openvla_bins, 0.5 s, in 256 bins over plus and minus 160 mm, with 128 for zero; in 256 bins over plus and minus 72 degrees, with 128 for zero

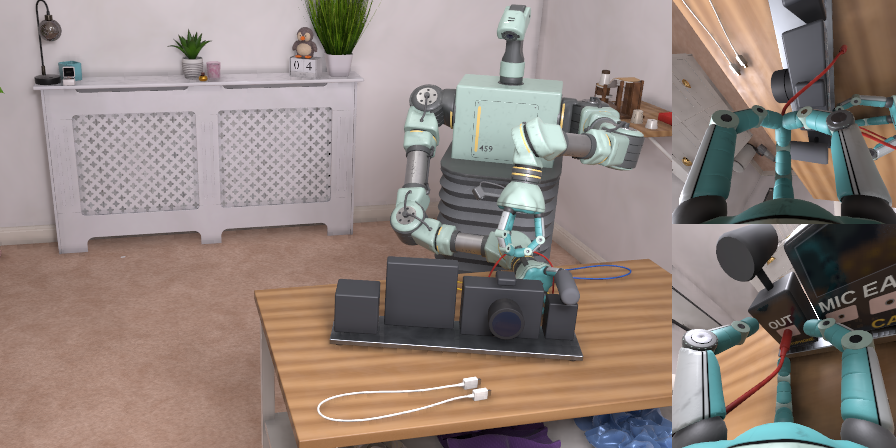R 476 181 1756, 20 49 -85, -49 80 35, 58, tips 0 -40 146, 30 17 146, -32 18 147. L 360 64 1648, -16 99 5, -20 -8 98, 0, tips 0 6 133, 7 -5 134, -7 -5 134. Base. Camera 854, 2 -93 -36

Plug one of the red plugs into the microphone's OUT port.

114 104 158 139 131 123 105 128 131 129 128 128 128 130 128 128 135 85 148 137 113 139 7 128 128 128 128 128 128 128 128 128 128 128 128
